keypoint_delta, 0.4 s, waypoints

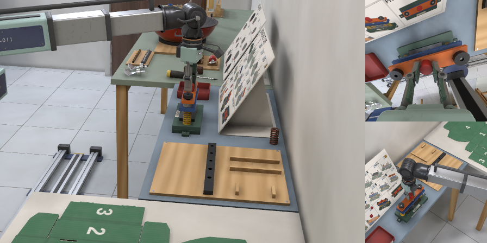R 46 557 1609, 0 100 0, -35 0 -94, 28. Camera 1487, 2 39 92, 100 -4 0

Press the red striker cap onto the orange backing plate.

R500498500505500514495500486
